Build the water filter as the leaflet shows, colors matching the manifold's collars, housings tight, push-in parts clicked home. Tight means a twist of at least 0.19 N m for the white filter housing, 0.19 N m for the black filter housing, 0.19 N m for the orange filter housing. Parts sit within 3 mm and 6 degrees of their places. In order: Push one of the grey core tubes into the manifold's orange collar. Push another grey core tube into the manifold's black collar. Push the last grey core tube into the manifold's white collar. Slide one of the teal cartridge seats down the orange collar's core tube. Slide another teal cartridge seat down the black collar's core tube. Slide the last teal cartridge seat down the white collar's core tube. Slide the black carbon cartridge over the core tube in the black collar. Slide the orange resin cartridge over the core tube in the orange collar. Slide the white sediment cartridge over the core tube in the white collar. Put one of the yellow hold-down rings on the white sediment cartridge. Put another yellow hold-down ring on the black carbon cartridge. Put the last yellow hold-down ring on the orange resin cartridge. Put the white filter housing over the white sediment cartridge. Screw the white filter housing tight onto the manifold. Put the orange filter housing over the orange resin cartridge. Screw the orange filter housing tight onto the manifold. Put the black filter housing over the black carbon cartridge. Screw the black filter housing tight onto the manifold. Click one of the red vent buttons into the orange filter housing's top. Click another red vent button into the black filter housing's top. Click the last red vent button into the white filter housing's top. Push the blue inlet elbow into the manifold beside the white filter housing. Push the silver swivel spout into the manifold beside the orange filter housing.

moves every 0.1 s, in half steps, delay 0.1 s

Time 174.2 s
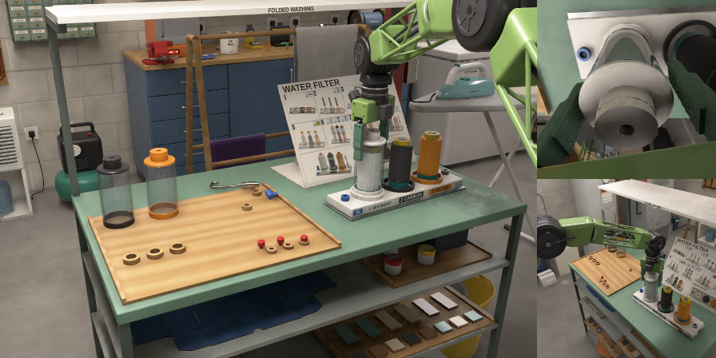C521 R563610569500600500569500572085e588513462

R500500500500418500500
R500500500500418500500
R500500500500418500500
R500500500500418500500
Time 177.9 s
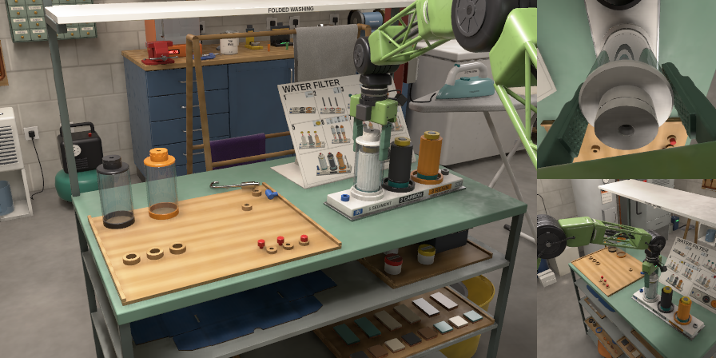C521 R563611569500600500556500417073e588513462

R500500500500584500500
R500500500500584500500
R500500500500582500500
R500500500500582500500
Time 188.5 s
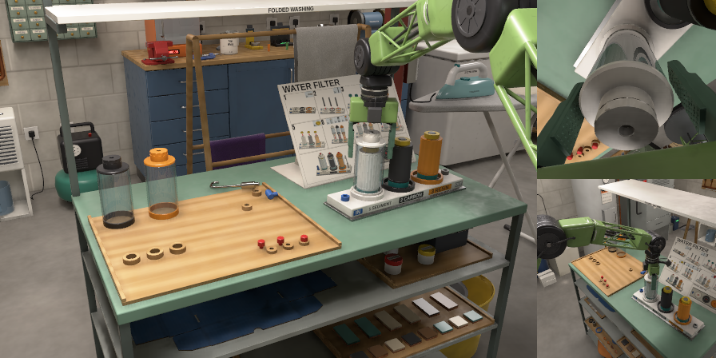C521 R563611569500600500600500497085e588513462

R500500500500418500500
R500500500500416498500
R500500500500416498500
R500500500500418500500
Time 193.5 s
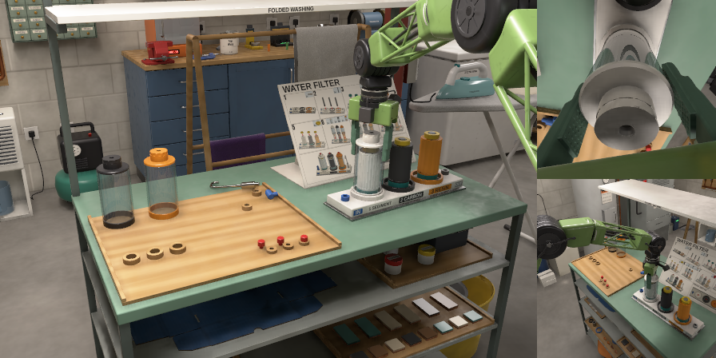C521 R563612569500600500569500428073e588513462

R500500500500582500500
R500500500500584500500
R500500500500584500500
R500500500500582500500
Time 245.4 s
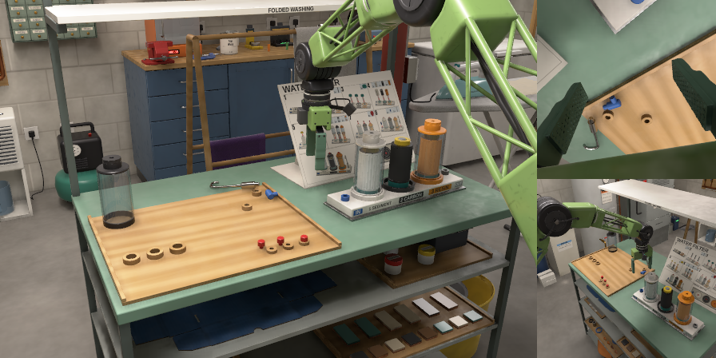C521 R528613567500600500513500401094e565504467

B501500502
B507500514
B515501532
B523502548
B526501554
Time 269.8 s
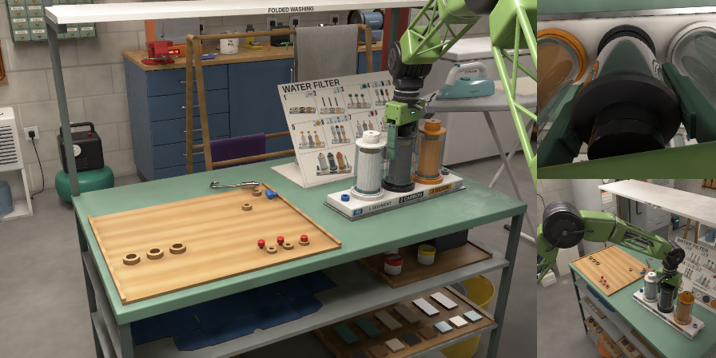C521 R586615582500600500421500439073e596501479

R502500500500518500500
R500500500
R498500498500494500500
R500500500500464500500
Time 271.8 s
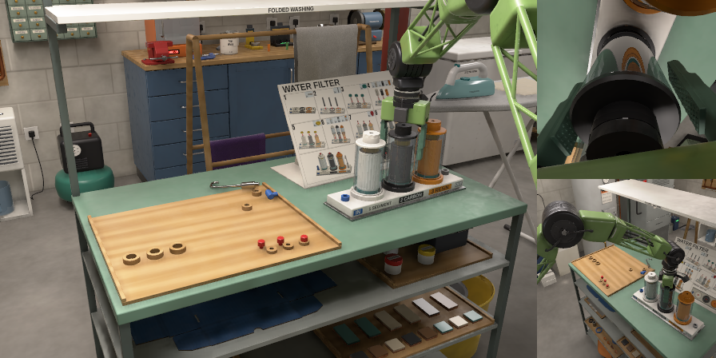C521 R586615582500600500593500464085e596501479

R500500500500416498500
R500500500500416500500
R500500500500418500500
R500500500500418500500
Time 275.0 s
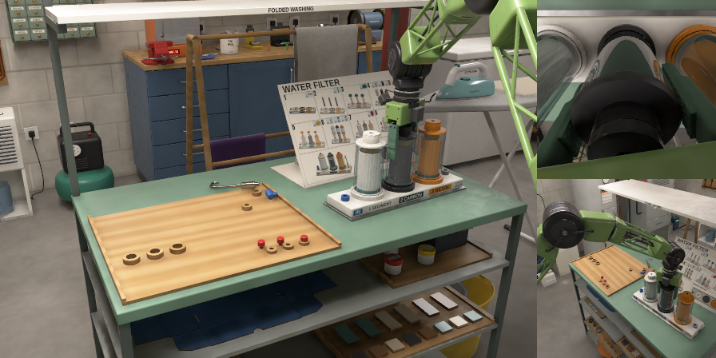C521 R586615582500600500581500558074e596501479

R500500500500584500500
R500500500500582500500
R500500500500582498500
R500500500500584498500
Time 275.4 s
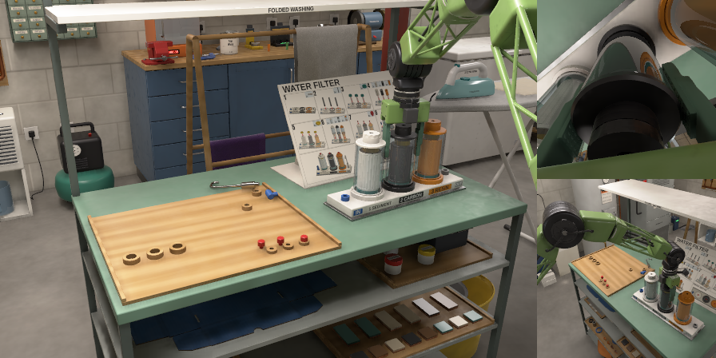C521 R586615582500600500600500508074e596501479

R500500500500584498500
R502500500500584498500
R502500500500582498500
R502500500500582498500
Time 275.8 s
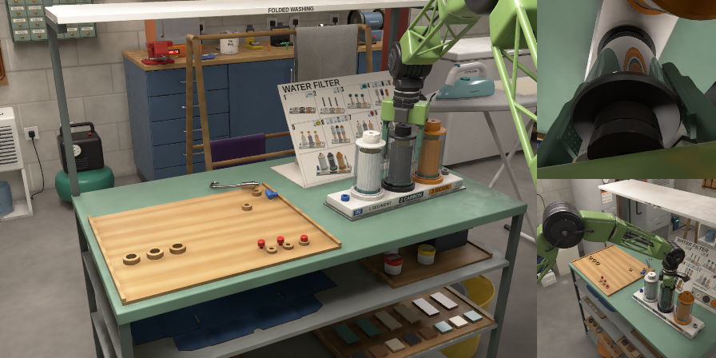C521 R586615582500600500585500448074e596501479

R500500500500584498500
R500500500500584498500
R502500500500582498500
R502500500500582498500
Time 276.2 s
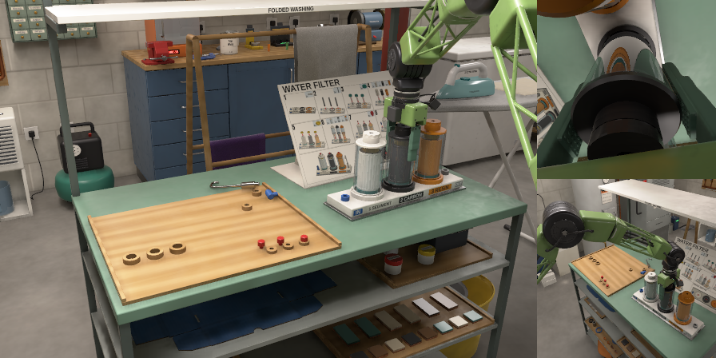C521 R586616582500600500539500408074e596501479

R502500500500584498500
R502500500500584498500
R502500498500584500500
R502500498500584500500
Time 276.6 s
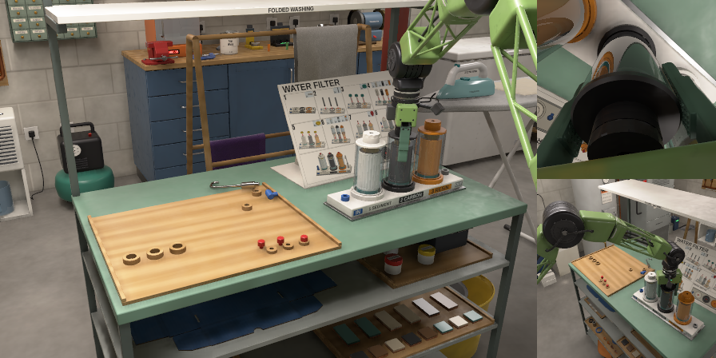C521 R586616582500600500471500404074e596501479

R502500498500582500500
R500500498500582500500
R500500498500584500500
R502500498500578500511
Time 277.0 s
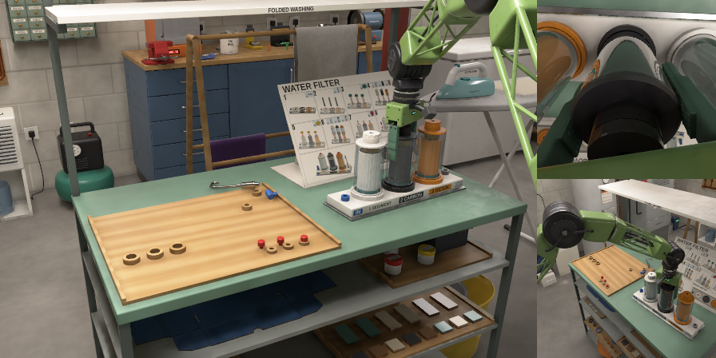C521 R586616582500600500421500439074e596501479

R502500498500548500500
R500500500500518500500
hold
R500500500500494500500
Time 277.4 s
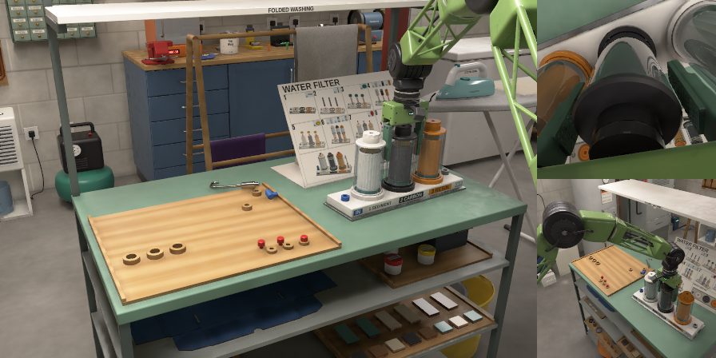C521 R586616582500600500409500458085e596501479

R500500500500464500500
R500500500500434500500
R500500500500420500500
R500500500500418500500
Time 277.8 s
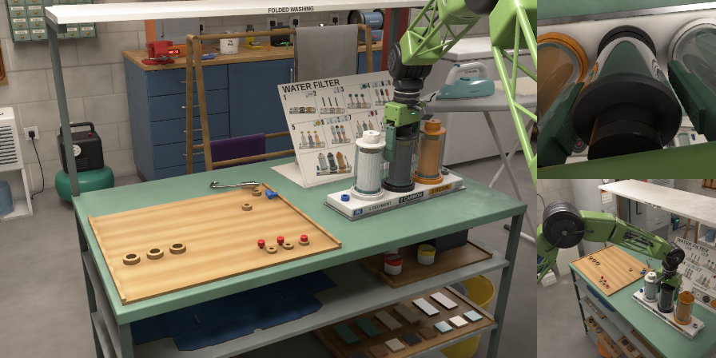C521 R586616582500600500428500431085e596501479

R500500500500418500500
R500500500500418500500
R500500500500416500500
R500500500500416500500
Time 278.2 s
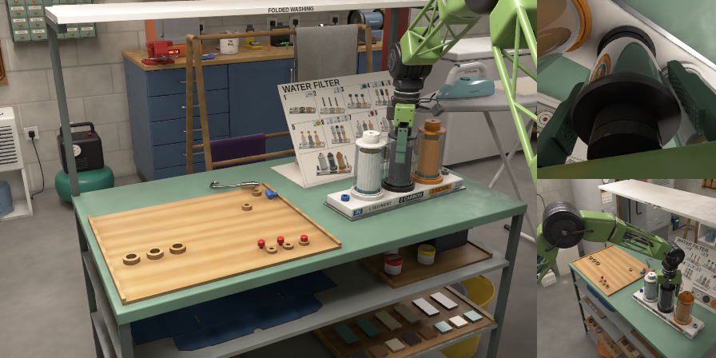C521 R586616582500600500481500402085e596501479

R500500500500418500500
R500500500500418500500
R500500500500418498500
R500500500500418498500
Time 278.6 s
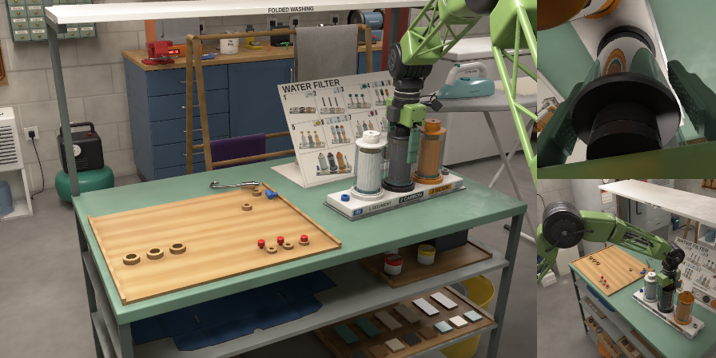C521 R586616582500600500548500412085e596501479

R500500500498418500500
R500500500498418500500
R500500500500418500500
R500500500500416500500
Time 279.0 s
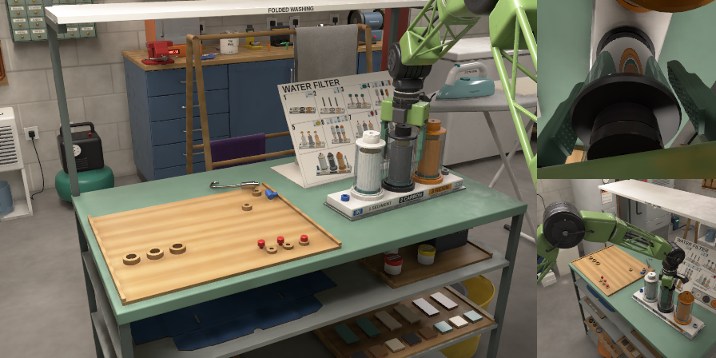C521 R586616582500600500586500449085e596501479

R500500500500416500500
R500500500500418500500
R500498500500418500500
R500500500500418500500
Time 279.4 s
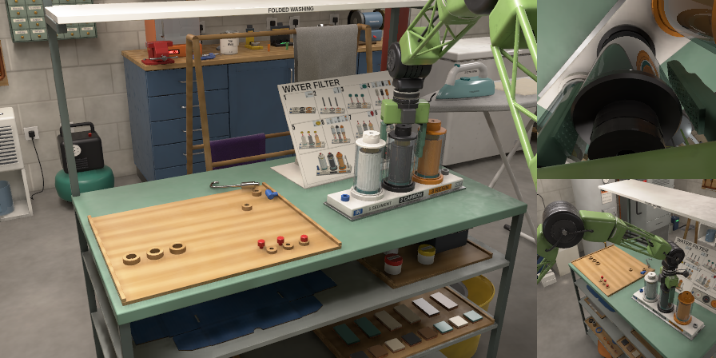C521 R586616582500600500599500516085e596501479

R500502500500418500500
R500500500500418500500
R500500500500418500500
R500500500500418500500
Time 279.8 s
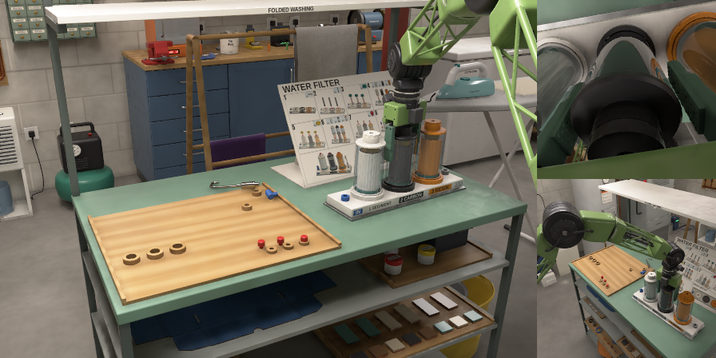C521 R586616582500600500571500570085e596501479

R500500500500418500500
R500500500500416500500
R500500500500416500500
R500500500500418498500
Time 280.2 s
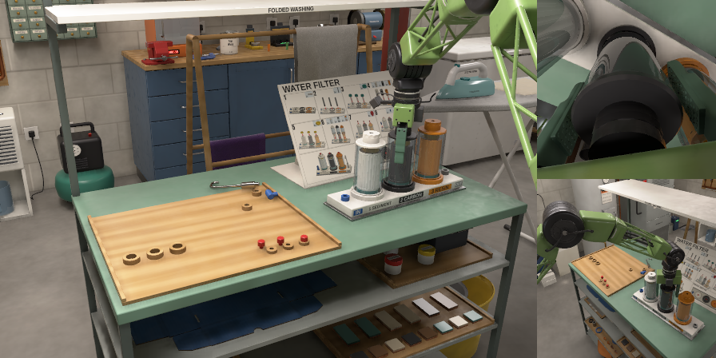C521 R586616582500600500517500599085e596501479

R500500500500418498500
R500500500500418500500
R502500500500418500500
R500500500500418500500
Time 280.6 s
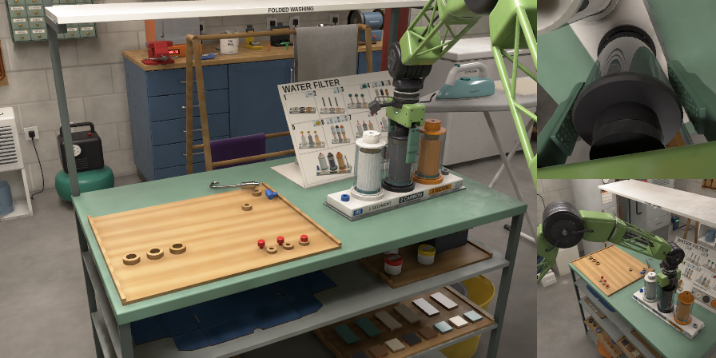C521 R586616582500600500457500590085e596501479

R498500500500418500500
R500500500498428500500
R500500500500458500500
R500500500500486500500
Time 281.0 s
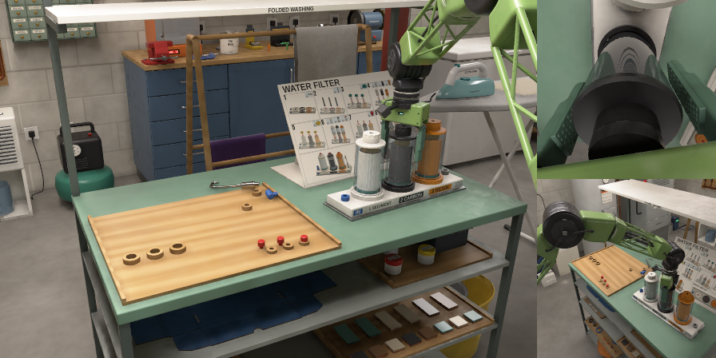C521 R586616582500600500420500560085e596501479

hold
R500500500500500500477
R500500500
hold
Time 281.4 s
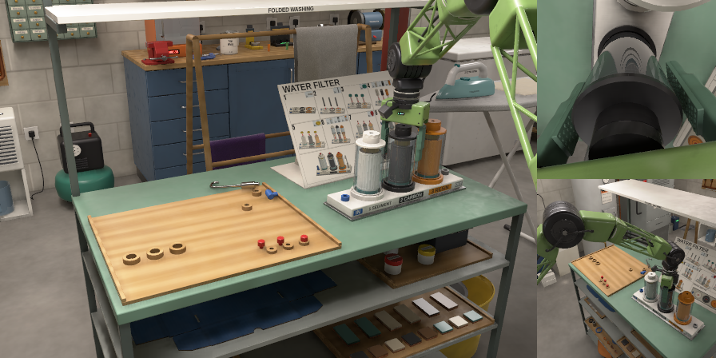C521 R586616582500600500419500559077e596501479

hold
hold
hold
R502500500500536500500
R502500500500570500500
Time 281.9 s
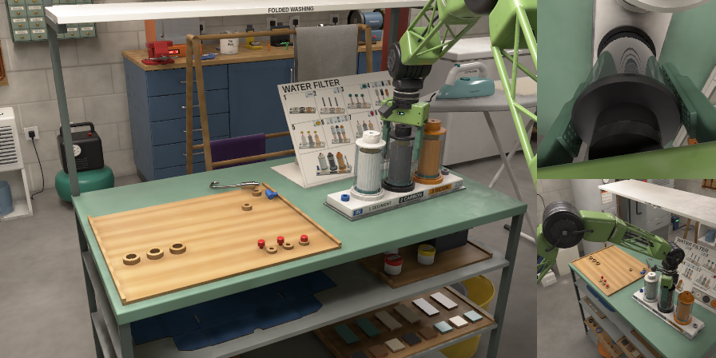C521 R586616582500600500419500559073e596501479

R502500500500584500500
R502500500500584500500
R502500500500584500500
R502500500500584500500
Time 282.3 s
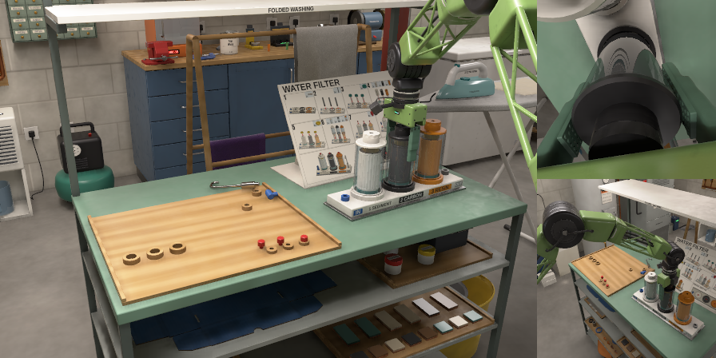C521 R585616582500600500470500595073e596501479

R502500500500584500500
R502500500500584500500
R502500500500584500500
R502500500500586500500
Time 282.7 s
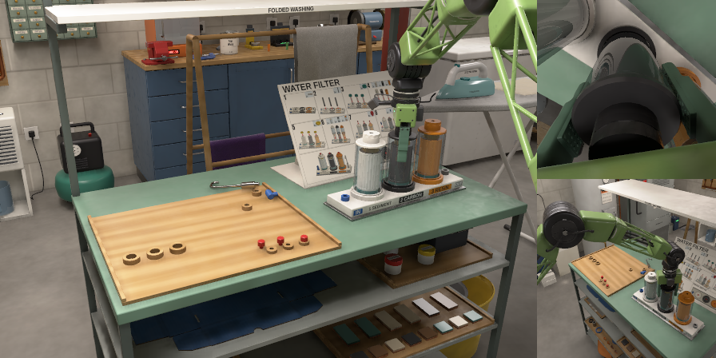C521 R585616582500600500531500595073e596501479

R502500498500586500500
R502500498500584500500
R502500498500584500500
R502500498500584500500
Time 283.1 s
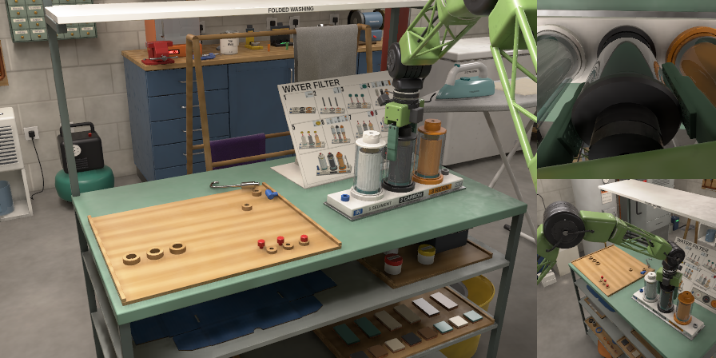C521 R586616582500600500580500559073e596501479

R502502498500584500500
R502502498500584500500
R502502498500586500500
R502502498500586500500
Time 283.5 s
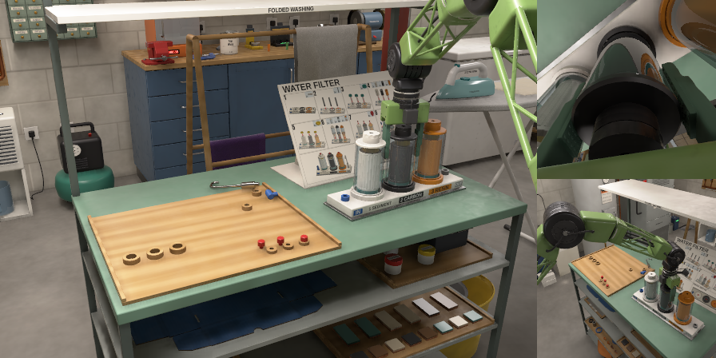C521 R586616582500600500600500501073e596501480

R500502498500584500500
R500502498500584500500
R500502498500584500500
R500502498500584498500
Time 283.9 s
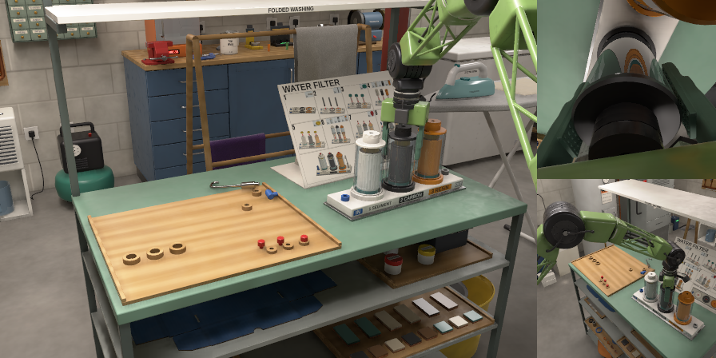C521 R586616582500600500582500443073e596501480

R500502498500584498500
R500502498500584498500
R500502498500584498500
R500502498500586498500
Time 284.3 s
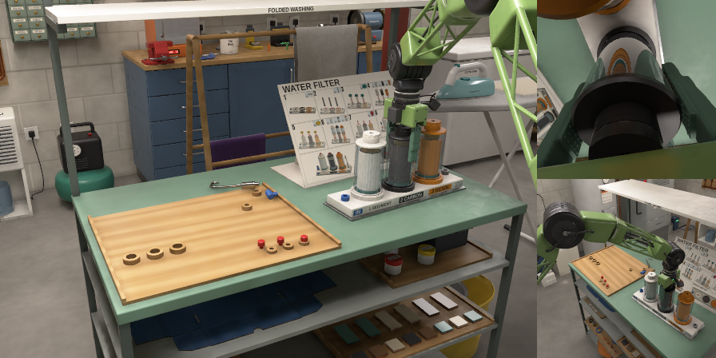C521 R586616582500600500534500406073e596501479

R500502498500586498500
R500502498500584498500
R500502500500584498500
R500502500500580498500
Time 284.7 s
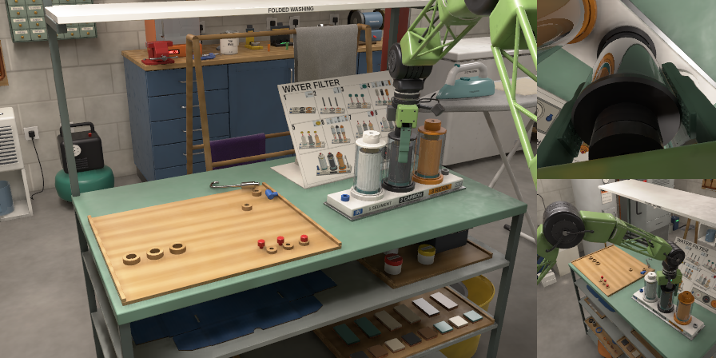C521 R586616582500600500480500402073e596501479

R500502500500556498500
R500500500500530498500
R500500500500516500500
R500500500500514500500
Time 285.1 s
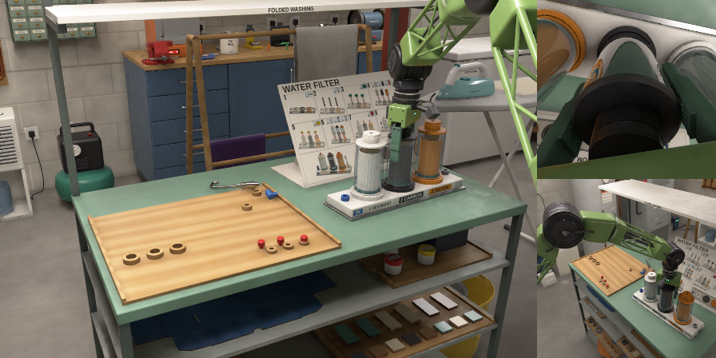C521 R586616582500600500441500419073e596501479

R500500500500514498500
R500500500500514500500
R500500500500512500500
R500500500500508498500
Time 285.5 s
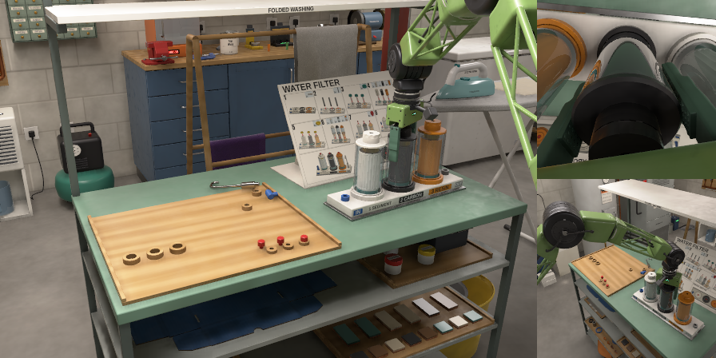C521 R586616582500600500433500426073e596501479

R500500500500506500500
R500500500500506500500
R500500500500506498500
R500500500500508500500
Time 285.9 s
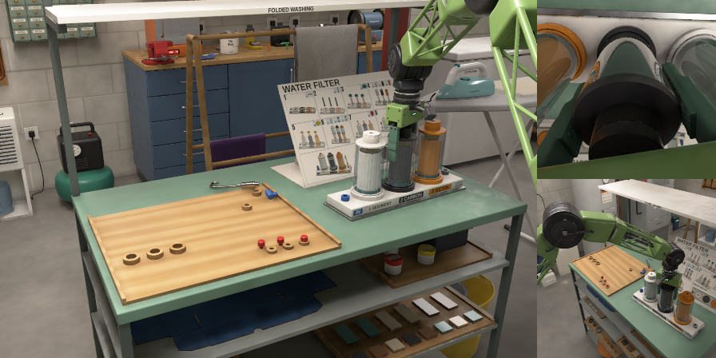C521 R586616582500600500430500428073e596501479

R500500500500510500500
R500500500500514500500
R500500500500516500500
R500500500500516500500
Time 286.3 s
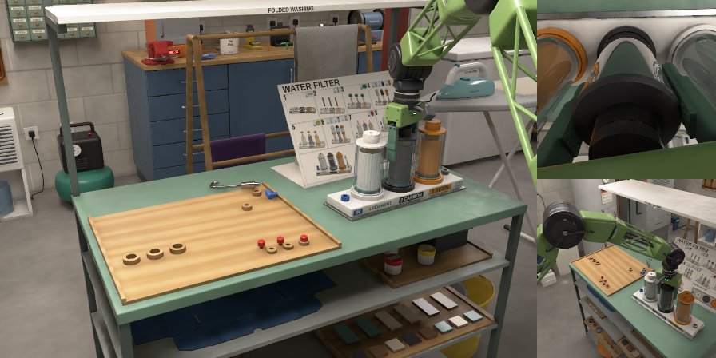C521 R586616582500600500425500434073e596501479

R500500500500516500500
R500500500500516500500
R500500500500512500500
R500500500500510500500
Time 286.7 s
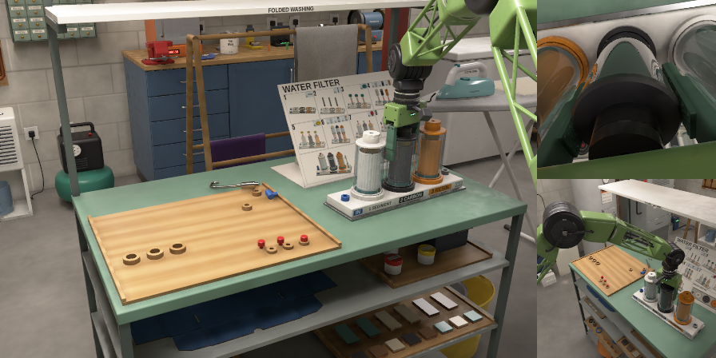C521 R586616582500600500419500441073e596501479

R500500500500508500500
R500500500500506500500
R500500500500506500500
R500500500500508500500
